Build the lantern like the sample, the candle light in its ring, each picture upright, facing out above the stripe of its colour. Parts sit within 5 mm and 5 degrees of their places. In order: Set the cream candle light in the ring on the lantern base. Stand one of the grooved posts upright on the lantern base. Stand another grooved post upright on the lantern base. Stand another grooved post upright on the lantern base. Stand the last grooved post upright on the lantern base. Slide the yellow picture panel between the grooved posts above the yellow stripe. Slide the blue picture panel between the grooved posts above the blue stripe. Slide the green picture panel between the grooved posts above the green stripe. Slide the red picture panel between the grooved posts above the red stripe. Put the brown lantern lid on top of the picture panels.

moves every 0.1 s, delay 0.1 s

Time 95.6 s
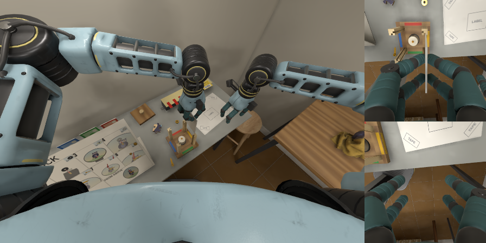C560 R554611322500600500587500548060t519462631i519538631m481538631r481462631e614545276 L508601316501600500586499551000t519508630i519495630m481495631r481508630e432533304 E500560

hold
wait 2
L499500499
L499501499
L499503499
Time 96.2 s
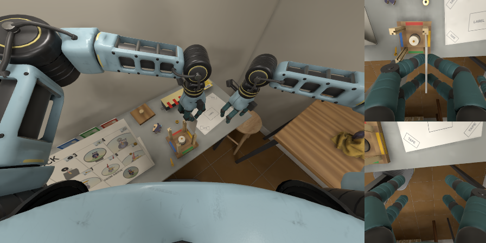C560 R554611322500600500587500548060t519462631i519538631m481538631r481462631e614545276 L508601316500600500586500551000t519508630i519495630m481495631r481508630e433533304 E500560

L498504499
L498506499
L499506499
L499506499
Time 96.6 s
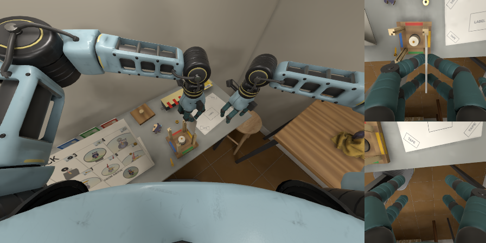C560 R554611322500600500587500548060t519462631i519538631m481538631r481462631e614545276 L508603316500600500586500551000t519508630i519495630m481495631r481508630e433534305 E500560

L499504499
hold
L499501499
hold
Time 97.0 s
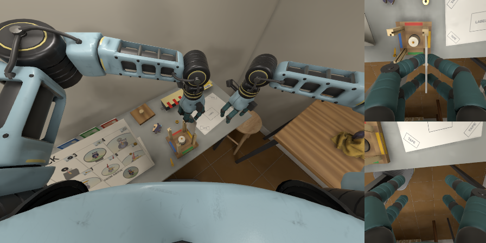C560 R554611322500600500587500548060t519462631i519538631m481538631r481462631e614545276 L508605316500600500586500551000t519508630i519495630m481495631r481508630e433535305 E500560

hold
hold
L499508498
L499518498
L498531498
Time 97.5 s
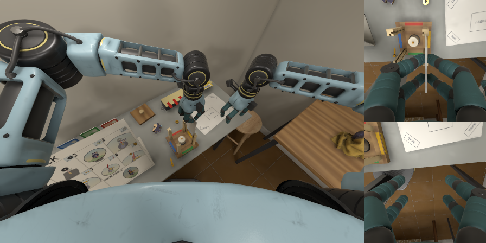C560 R554611322500600500587500548060t519462631i519538631m481538631r481462631e614545276 L508606316500600500586500551000t519508630i519495630m481495631r481508630e433535305 E500560

L499540499
L499546499e508519503
L499547499
L499541499
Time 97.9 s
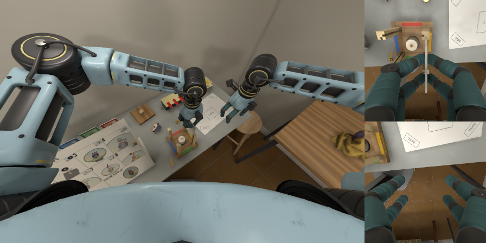C560 R554611322500600500587500548060t519462631i519538631m481538631r481462631e614545276 L508619316500600499586500551000t519508630i519495630m481495631r481508630e435541306 E500560

L499533499
L499522499
L498514498
L499506499
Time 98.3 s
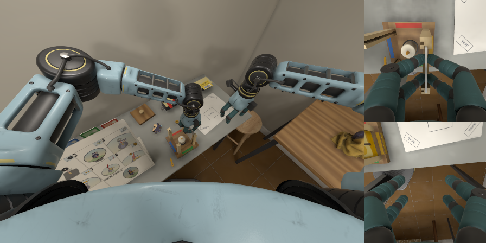C560 R554611322500600500587500548060t519462631i519538631m481538631r481462631e614545276 L508632316500600499586500551000t519508630i519495630m481495631r481508630e437547306 E500560

hold
L499500499
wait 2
L499499499t500494498i500511495m500511495r500489495
L499498499t500501500i500500501m500500501r500500501
L499496499t500502500i500498500m500498500r500502500
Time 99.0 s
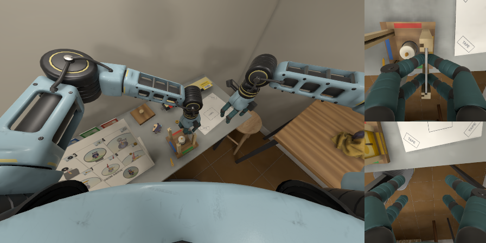C560 R554611322500600500587500548060t519462631i519538631m481538631r481462631e614545276 L508633316500600500586500551000t519508630i519494631m481495631r481508630e437548306 E500560

L499492499t500504500i500496500m500496500r500504500
L499484499t500510500i500487499m500487499r500510499
L499475499t500515500i500482499m500481499r500516500
L496466500t500511501i500486500m500485500r500512501
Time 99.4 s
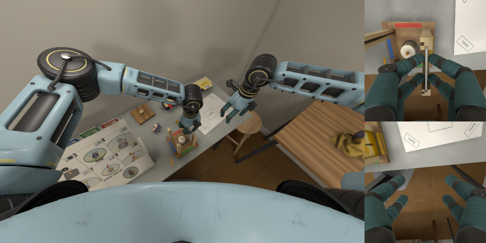C560 R554611322500600500587500548060t519462631i519538631m481538631r481462631e614545276 L507631316500600500586500551009t519514631i519489631m481489631r481513631e437547306 E500560

L492461501500498500500t500506500m500492500
L482463505500495500500r500502500
L470471508500491500500
L455484513500487500500
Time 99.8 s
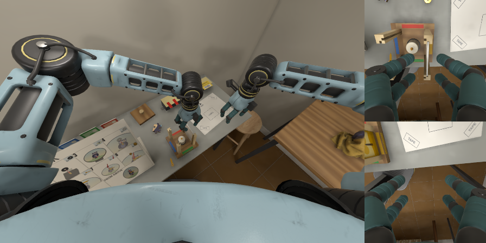C560 R554611322500600500587500548060t519462631i519538631m481538631r481462631e614545276 L505618317501600500585499553033t519525631i519476631m481475631r481525631e432540306 E500560

L444494516500483500500
L438501519499481501500
L436503519499480501500
L436504519500480501500e457500480
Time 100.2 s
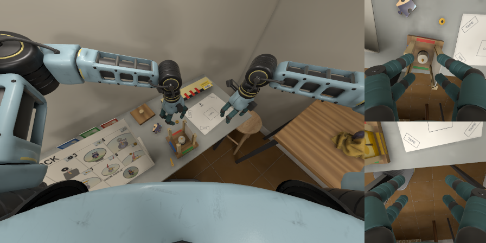C560 R554611322500600500587500548060t519462631i519538631m481538631r481462631e614545276 L488615322501600500574499568034t519525631i519475631m481475631r481525631e417538302 E500560

L436504519500480501500e458499477
L436504519500481501500
L436504520500481501500
L435504520500480501500
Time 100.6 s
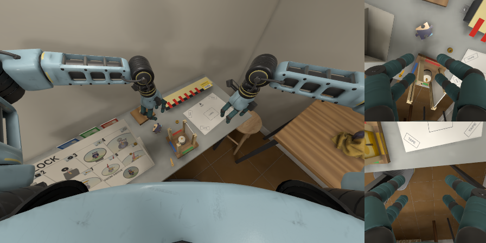C560 R554611322500600500587500548060t519462631i519538631m481538631r481462631e614545275 L466616330501600500555500583034t519525631i519475631m481475631r481525631e401538294 E500560

L436504519500480501500
L436504516500480501500
L437504510500481501500
L438503500501481501500e476503472
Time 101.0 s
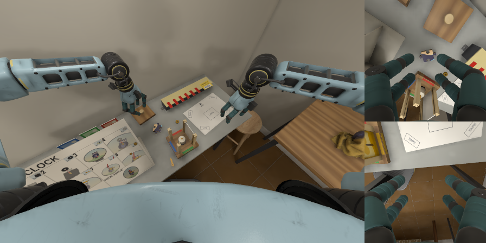C560 R554611322500600500587500548060t519462631i519538631m481538631r481462631e614545275 L444617337501600500534500594034t519525631i519475631m481475631r481525631e391540285 E500560

L439503490501480500500
L441503479500480500500
L442504472500480500500
L443504467500481501500
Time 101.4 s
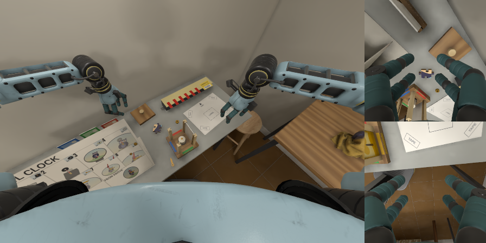C560 R554611322500600500587500548060t519462631i519538631m481538631r481462631e614545275 L422619335501600500510500599034t519525631i519475631m481475631r481525631e381542273 E500560

L443504466500481501500
L443504466499481501500
L443504466499480501500
L442503465499480501500
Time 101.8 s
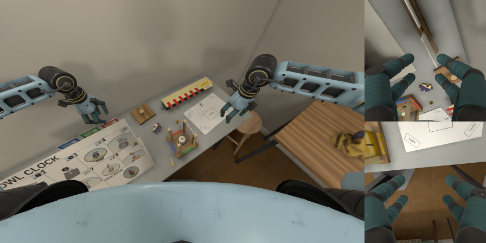C560 R554611322500600500587500548060t519462631i519538631m481538631r481462631e614545276 L402621324501600501487499599034t519525631i519475631m481475631r481525631e373547255 E500560

L442503466500480501500
L442503465500481501500e500515457
L444503467500481501500e502515461
L449503469499482501500
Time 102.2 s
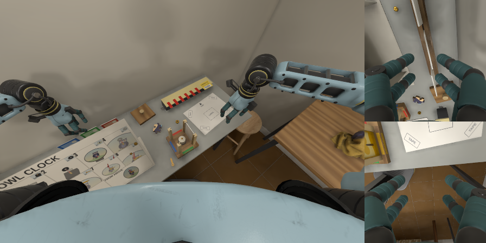C560 R554611322500600500587500548060t519462631i519538631m481538631r481462631e614545276 L381622313501600501463500593034t519525631i519475631m481475631r481525631e371552238 E500560

L456503473499485501500
L467502480499489501500
L479501487500493501500
L490500493
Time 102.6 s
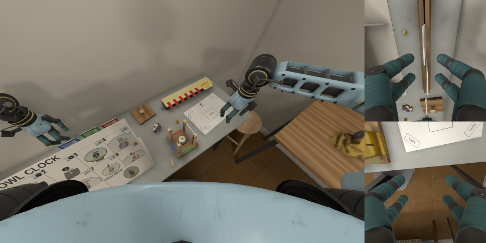C560 R554611323500600500587500548060t519462631i519538631m481538631r481462631e615545276 L365623303501600500446500584034t519525631i519475631m481475631r481525631e372556228 E500560

hold
L500499499
L501499499500500500500
hold
L501500499t500496500i500505500m500505500r500495500
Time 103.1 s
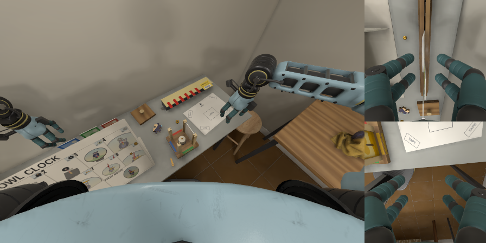C560 R554611323500600500587500548060t519462631i519538631m481538631r481462631e614545276 L362624302500600500444500583034t519525631i519475631m481475631r481525631e372556227 E500560

L501504499
L501510498t500496500i500505500m500505500r500495500
L501518497t500496500i500505500m500505500r500495500
L502525496t500496500i500505500m500505500r500495500
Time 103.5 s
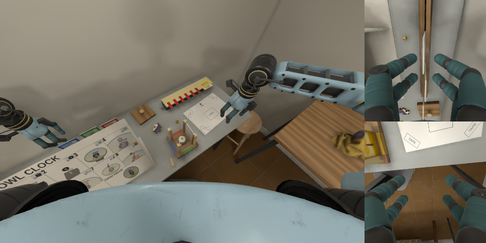C560 R554611323500600500587500548060t519462631i519538631m481538631r481462631e614545276 L362626302500600500444500583025t519521631i519480631m481480631r481520631e372556227 E500560

L502528497t500496500i500505500m500505500r500495500
L501527498t500496500i500505500m500505500r500495500
L501520498t500496500i500505500m500505500r500495500
L501513498t500496500i500505500m500505500r500495500
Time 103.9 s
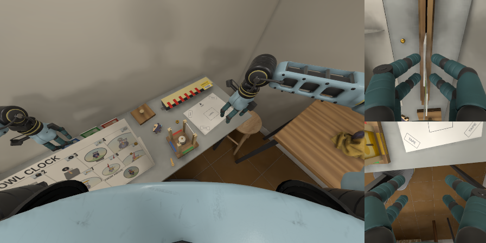C560 R554611323500600500587500548060t519462631i519538631m481538631r481462631e614545276 L362636301500600500444500583014t519516631i519486631m481486631r481514631e372555229 E500560

L501506499t500496500i500505500m500505500r500495500
Lt500496500i500505500m500505500r500495500
Lt500496500i500505500m500505500r500495500
Lt500496500i500505500m500505500r500495500
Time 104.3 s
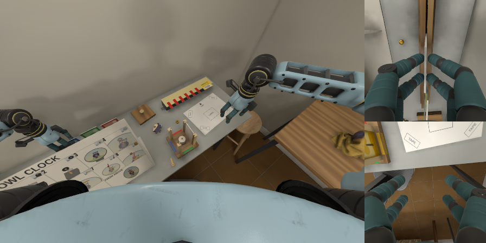C560 R554611323500600500587500548060t519462631i519538631m481538631r481462631e614545276 L362638301500600500444500583003t519511631i519492631m481491631r481509631e372555230 E500560

Lt500496500i500501500m500500499r500500499
Lt500498499i500505498m500506498r500494498
Lt500493496i500514493m500514493r500486493
Lt500488494i500521488m500522488r500478489
Lt500487493i500522487m500523487r500477487
hold
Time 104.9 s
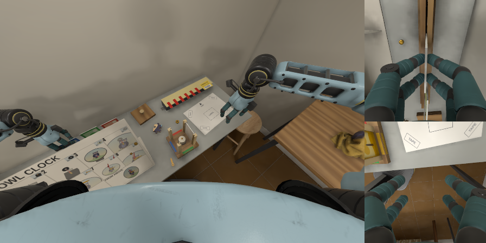C560 R554611323500600500587500548060t519462631i519538631m481538631r481462631e614545276 L362638301500600500444500583000t519508630i519494631m481494631r481507631e372555230 E500560

L502498499m500522488
Lt500488494
hold
hold
